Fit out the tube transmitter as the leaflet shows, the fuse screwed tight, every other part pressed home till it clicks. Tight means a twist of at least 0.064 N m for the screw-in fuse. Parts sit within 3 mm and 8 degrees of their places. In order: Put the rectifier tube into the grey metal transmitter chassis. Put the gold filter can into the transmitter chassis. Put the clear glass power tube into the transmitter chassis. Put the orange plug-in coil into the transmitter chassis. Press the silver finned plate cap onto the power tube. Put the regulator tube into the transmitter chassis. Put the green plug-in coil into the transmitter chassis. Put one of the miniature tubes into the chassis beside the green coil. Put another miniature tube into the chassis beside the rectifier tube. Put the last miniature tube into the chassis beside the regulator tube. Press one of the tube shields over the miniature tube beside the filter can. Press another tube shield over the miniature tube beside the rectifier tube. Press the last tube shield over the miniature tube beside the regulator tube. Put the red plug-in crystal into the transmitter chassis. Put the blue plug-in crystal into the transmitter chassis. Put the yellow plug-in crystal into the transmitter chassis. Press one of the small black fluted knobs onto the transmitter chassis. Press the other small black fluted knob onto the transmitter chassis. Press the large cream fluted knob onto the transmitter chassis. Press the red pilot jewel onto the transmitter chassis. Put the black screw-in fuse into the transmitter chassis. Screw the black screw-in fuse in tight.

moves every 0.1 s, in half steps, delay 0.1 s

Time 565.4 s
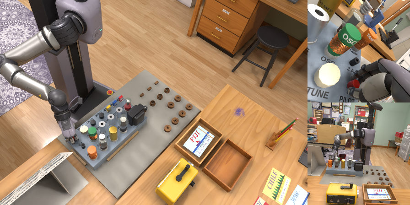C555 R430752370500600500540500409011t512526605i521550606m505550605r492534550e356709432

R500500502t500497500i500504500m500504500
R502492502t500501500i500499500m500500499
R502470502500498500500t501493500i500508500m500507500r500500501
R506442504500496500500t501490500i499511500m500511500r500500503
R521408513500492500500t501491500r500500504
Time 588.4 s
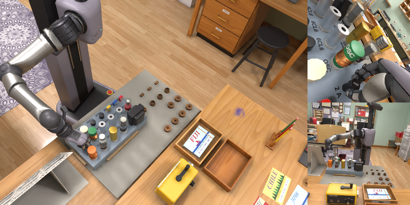C555 R442748362500600500594500467017t512524604i520553605m505553605r492534555e365706418

R502500502500616500500r500500497e487514519
R504500502500628500500t501516496i499493498
R504500502498634498500r500500498
R504498500498638498500r500500498e538494460
R504498500496630498500
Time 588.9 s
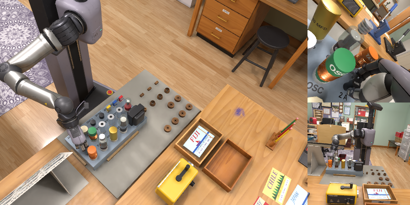C555 R442748362500600501533501406015t511526605i520554605m505554605r492534551e366707418

R504498500496614500500t503515495m500492497r500500498
R502498500496580502500
R502498500498548502500t503513497i499494499m500494498r500500498
Rt501505499i500498499m500498499r500500501
R502498500500502500500t499500500i500501500m500501500
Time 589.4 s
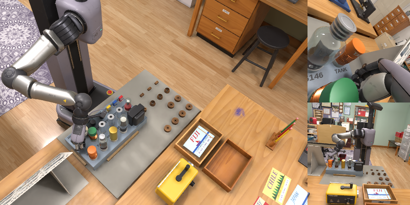C555 R442748362500600499479500402016t511525605i520553605m505553605r492534549e374703410

R502498500500476500500t500499500i500502500m500502500
R502498500500448500500t500497500i500504500m500503500
R500500502502414500500t501497500i500505500m500504500
R500500502500386500500t501495499m500504500r500500502e447530558
R498498502500368500500t501497499m500502500r500500503
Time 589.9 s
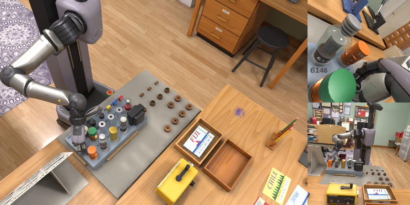C555 R442749362500600501511501401024t511521605i520558605m505558605r492534551e370705413

R498496500498362500500t501499500r500500504
R500496498498364498500e485498515
R500496498498370496500t501504500i500497500m500496500r500500502
R502496498498396496500t501506500i500495500m500495500
R504494498498426496500t501506500m500495500
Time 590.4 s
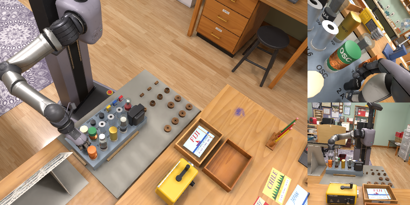C555 R441749362499600501588501452024t512521605i520558605m505557605r492534555e364707420

R504496500498460498500t500505500i500495500m500495500
R502498502t500500499i500495500m500494500
R502500502500498500500t500503499i500499500m500499499
R500500502500510500500t500509498i499498499m500497498r500500499
R500500502500544500500t501515496i499496498m500496497r500500498e489504515
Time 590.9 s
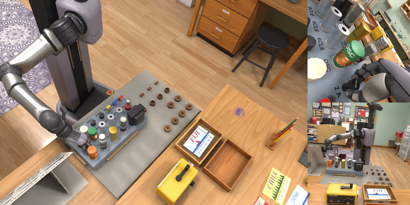C555 R442748362500600500597500474018t513522605i520553606m505553606r492534555e366706417

R500500502500582502500t502517495i499494498m500493497e483506521
R502500504500612500500r500500498e487514521
R504500504500626500500i499493498r500500498
R504498502498634498500r500500498
R504498502498638500500t503514496r500500498e534496462
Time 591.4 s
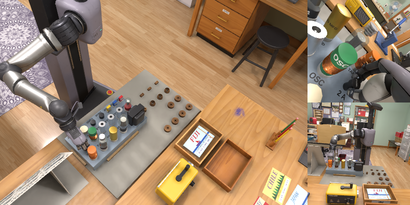C555 R441749362499600501561501421016t511525604i520554605m505553605r492534552e364708420

R504498502496630500500
R504498500496616500500t504514496r500500498
R504498500496584500500
R504498500498552500500t504512497i499494499m499494498r500500498
Rt502505499i499498499m500497499r500501500
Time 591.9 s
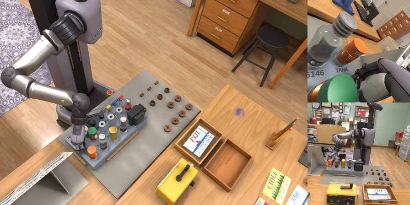C555 R442749362500600500481500402016t511524604i520553605m505553605r492534549e373704410

R504498500500504502500t500499500i500501500m500501500r500500501
R504498500500478502500t500499500i500502500m501502500
R504498502500452502500t500498500i500503500m500503500
R502498502500416500500t501497500i500504500m500504500
R500498502500390500500
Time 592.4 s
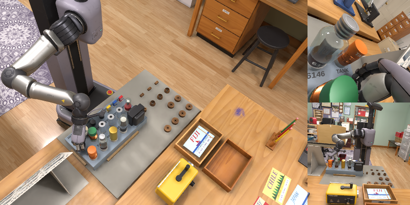C555 R442749362500600500494500400021t511522605i520556605m505556605r492534550e373704411

R498496500498406500500r500500501
R498496500498444498500i500501500m500501500r500500503
Rt501500500i500501500m500501500r500500504
R500500500500494500500
Rr500500502
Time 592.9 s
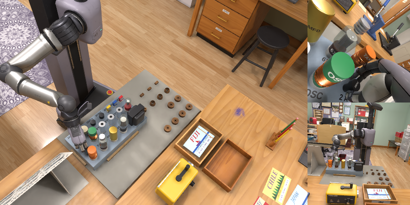C555 R442748362500600500542500409027t512520605i520559605m505559605r492534553e365707419

hold
R502498502500484500500r500500501e496508506
R502500502500442500500
R500500502500402500500
R498500500500378500500e498494500
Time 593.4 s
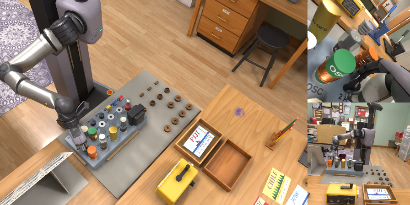C555 R442749362499600501564501424027t512520605i520559605m505559605r492534555e364707420

R500496498498382498500t500505500i500495500m500495500
R504494498498408496500
R504496500498440498500t500505500i500495500m500495500
Ri500495500m500495500
R502500502500490500500t500500499i500495500m500495500
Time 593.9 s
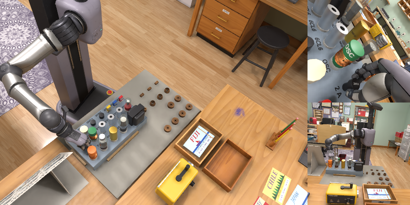C555 R442748362500600500596500472019t512523605i520554605m505554606r492534555e366706418

R502500502500502500500t500504499i499499499m500499499
R500500502500522500500t501510498i499497499m500497498r500500499
R500500502500560502500t501516496i499496498m500495497r500500497e485502517
R500500502500596502500t501517495i499494498m500494497e483510523
R502500502500620500500i499493498m500493497
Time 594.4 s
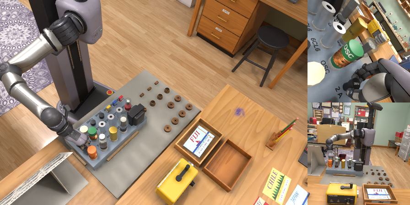C555 R442749362499600500586501449016t512525604i520553605m505553605r492534553e364707419

R504498502498630498500r500500498e504512500
R504498502498636498500t503514496m499492497r500500498
R504498502498636498500r500500498
R504498500498626500500
R504498500496604500500r500500498
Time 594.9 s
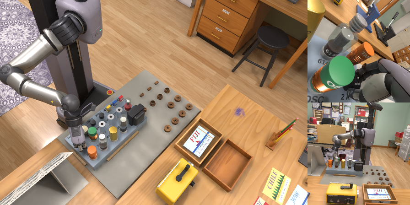C555 R442749362500600501518501402015t511525604i520553605m505553605r492534550e367707417

R504498500496570500500
R502498500498538500500t503510498i499496499m500495499
Rt501502500i500499500m500499500r500500501
R502498500502494502500t500499500i500501500m500501500
R502498502502468502500t500498500i500503500m500503500
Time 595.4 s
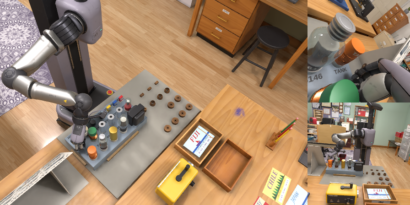C555 R442749362501600499478500402017t511523605i520553605m505553606r492534549e374703409

R502498502500438502500t500498500i500504500m500504500e466530538
R502498502500404500500t501497500i500505500m500504500
R500498502500380500500i500503500
R498498500500366498500i500502500m500502500r500500502
R498498500498364498500r500500504e471504531
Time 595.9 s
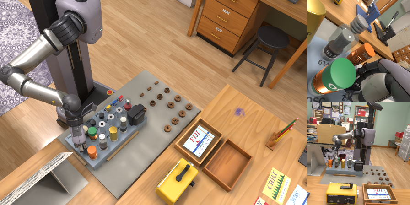C555 R442749362499600501536502407026t511520605i520558605m505558605r492534550e367707417

R500496498498366496500t501500500r500500504
R500496498498376496500t501507500i500495500m501495500r500500504
R502494498498404496500
R504496498498436496500i500495500m500495500
Rt500501500i500499500m500494500
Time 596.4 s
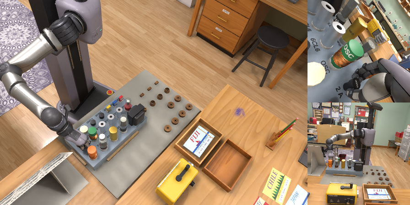C555 R442749362500600500594500466019t512523605i520555605m506555606r492534556e365706419

Rm500494500
R502500502500500500500t500507498i499498499m500498499
R500500502500518502500t500512497i499495499m500497498r500500498
R500500502500556502500i499496499e485508519
R500500502500594502500r500500497e483512523
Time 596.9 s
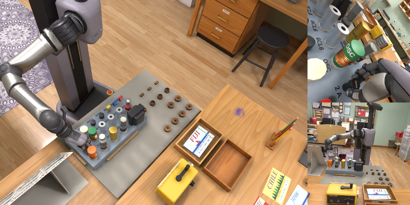C555 R442749362500600500595500469017t512524605i520553605m506552606r492534555e366706418

R502500502500618500500t501511497i499495499m499495498e491518518
R504500502498630500500t502513496m499494497r500500498
R504500502498636498500t502514496i499493498m500493497r500500498
R504498500498636498500t502515496m500492497r500500498
R504498500496626498500i499492498m500492497r500500498
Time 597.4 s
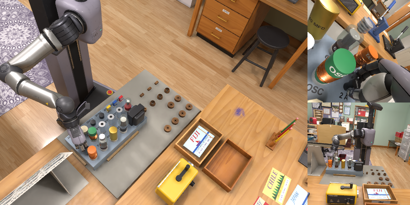C555 R442749362500600501529501404015t512525605i520553605m505553605r492534551e367708417

R504498500496608500500t503515495i499493498r500500498e557474441
R504498500498574502500t504516495r500500498
R502498500498542502500t503511497i499496499m500495498
Rt501503500i500499500m500498500r500500501
R502498500500498500500t500499500i500501500m500501500
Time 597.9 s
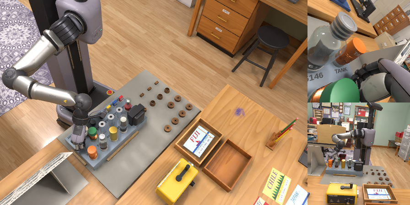C555 R442749362500600500479500402016t511524605i520553605m505553605r492534549e374704410

R502498500502472500500t500498500i500502500m500502500
R502498502502442500500t500497500i500504500m500504500
R500498502500406500500t500496500i500505500m500505500
R500498502498390500500t501497500i500504500r500500503
R498496500498416500500r500500504
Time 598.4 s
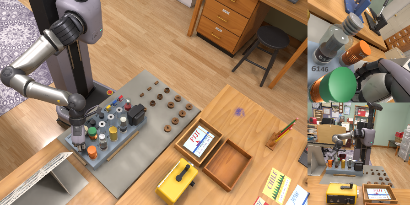C555 R442749362500600501523501403026t511519605i520558605m505558606r492534551e367707416

Rt501500500r500500504
R502498500498484500500
hold
Rr500500501
hold
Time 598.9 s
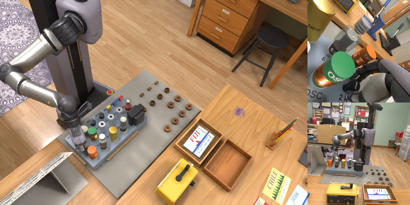C555 R442749362500600499542500409027t512519605i520559606m505559606r492534555e365708419

R500500502502472500500
R500500502502428500500e489504515
R498500502502392500500
R500498500500376498500t501503500i500498500m500498500
R502496498498390496500t501507500i500494500m500494500
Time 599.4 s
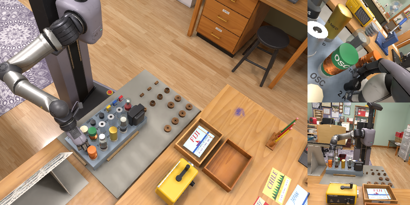C555 R442749362499600502575502434027t512519605i520559606m505559606r492534555e364708420

R504494498496418496500
R504496500498450498500t500507500i500494500m500494500
Rt500501499i500499499m500494499
R502498502500494500500m500496499
R500500502500504500500t501512497i499494499m500496498r500500499e500506502
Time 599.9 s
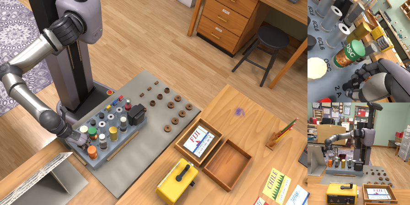C555 R442749362500600500597500475018t513522605i520554605m505552606r492534555e366706417

R500500502500532500500t501521494i498491498m500493497r500500497e491508512
R500500502500572502500t502525492i498489497m500491496
R502500502500606502500i498489496m499490495e483512523
R502500502500624500500m499490495r500500498
R504500502498632498500r500500498e514516493
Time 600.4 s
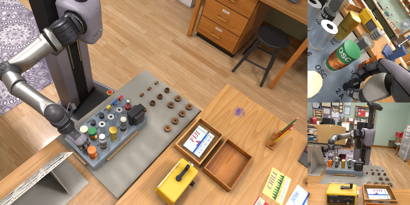C555 R442749362499600501572501431015t511525605i520553605m505552605r492534552e364708420

R504498502498638498500t505523492r500500498
R504498502496634500500
R504498500496622500500i498489496r500500498
R504498500496594500500
R502498500498560500500
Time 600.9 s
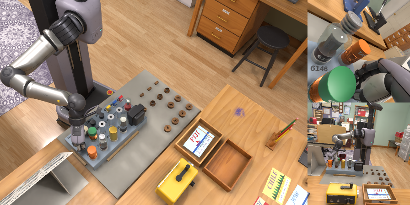C555 R442749362500600501497501400014t508525604i520552605m505552605r492534550e370707414

R502498500498530502500t506512497i499495499m500494498
Rt502500500i500501500m500499500r500500501
R502498500500488502500t502498500i500502500m500501500
R502498500500462500500t502497500i500503500m500503500
R502498502502428500500t502497500i500504500m500504500
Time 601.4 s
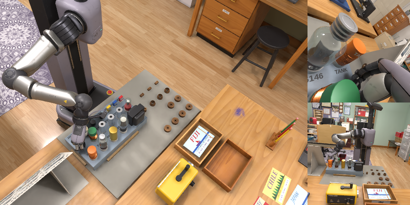C555 R442749362500600500486500401019t507522604i520553605m505554606r492534550e373704411

R500498502500396500500t503495500i500506500m500506499r500500502e447534558
R498496502498398500500t504497500i500504500m500504499r500500503
R498496500496432498500t504499500r500500504
Rr500500503
Rr500500502
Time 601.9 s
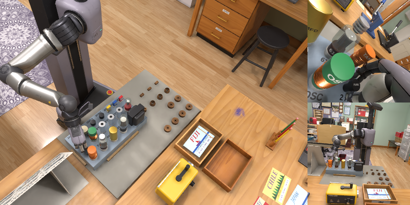C555 R442748362500600500540499408028t511519605i520559605m505559605r492534553e366708419

R500500500500498500500r500500502
R500498500
hold
R502498502500494500500t501505500i500497500m501497500
R502500502500468500500i500496500m501496500
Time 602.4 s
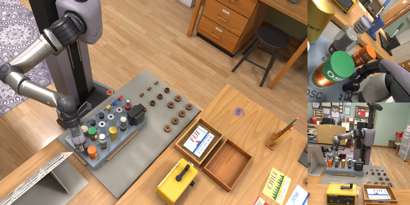C555 R442749362500600499542499409027t512519604i520558605m505559605r492534556e365709419

R500500502500444500500t501505500i500496500m500496500
R500498500500450500500t500499500i500496500m500496500
R500498500t500499500i500496500m500496500
R502500500500492500500i500495500m500496500
R502500502500510500500i500501500m500496500
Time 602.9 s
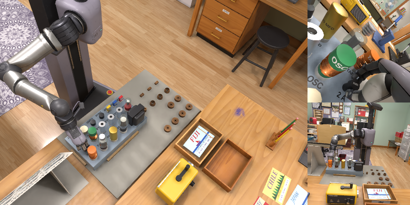C555 R442749362501600500564500424020t513521605i520553605m506553605r492534556e364708421

R502500502500546502500t500502500i499499500m499500500e508506494
R502500504500584502500t500510498i499496499m500498499r500500499
R502500502500614500500t501516495i499492497m500494497r500500497
R502498502498626500500t502520493i498489496m500490495
R502496500498608500500
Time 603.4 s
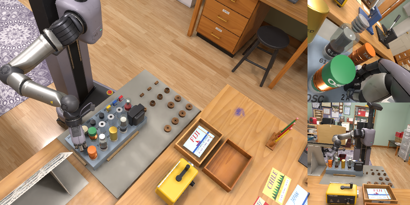C555 R442749362500600501522501403015t510524604i520551605m506553605r492534554e367708418

R500496500496578500500t505513496i499493498m499492497r500500499
R498496500498544500500t504504499i500499499m499497499r500500501
R498496500498514500500t504499500i500503500m500501500
R500496502500480500500t504498501i500504501m500502500
R502496502500448500500t503497500i500504500m500504500e467528533
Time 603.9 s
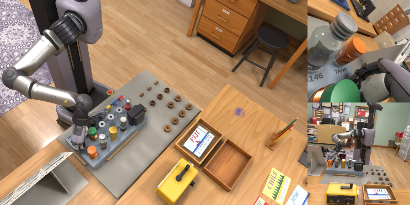C555 R442749362500600500483500402019t508522604i520553605m506555605r492534554e374704410

R502498502500410500500t502497500m500504500
R500498502500390500500
R498496500498412498500t501499500i500503500m500502500
Rt502500500i500503500r500500501
Rt502500501i499503501
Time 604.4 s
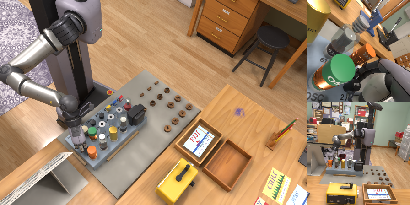C555 R442749362500600500540500408026t510520604i521557605m505559605r492534554e365708419

Rr500500501
hold
Rt501500500
R502488502
R502468502500500502500
R502436504
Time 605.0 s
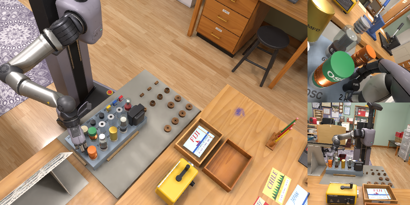C555 R442748362501600500542500409027t512520604i520559606m505559605r492534555e365708419

R500404508
R497380514
R493370522
R488380537500502500500e510498490
R484396551
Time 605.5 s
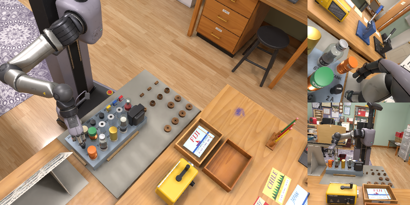C555 R441729363500600500542500409027t512520604i520559606m505559605r492534555e366706417

R479422563
R475450575
R475482573
R481506559
R490516538
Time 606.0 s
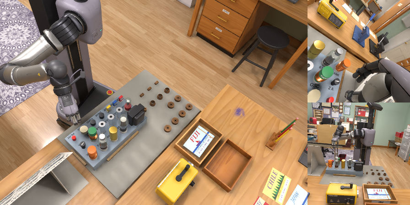C555 R437714376500600499541499409027t512520604i520559606m505559605r492534555e365708419

hold
R500506508
hold
hold
hold
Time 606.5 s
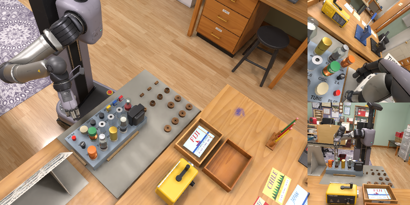C555 R435716381500600500541500409027t512520604i520559606m505559605r492534555e363710422

hold
hold
hold
hold
hold
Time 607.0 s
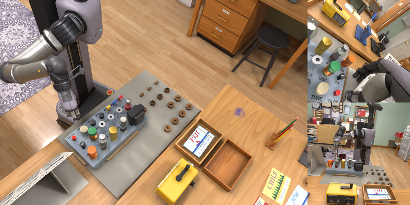C555 R435716381500600500541500409027t512520604i520559606m505559605r492534555e363710422

hold
hold
hold
hold
hold
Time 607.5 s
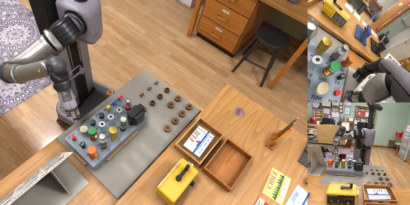C555 R435716381500600500541500409027t512520604i520559606m505559605r492534555e363710422

done
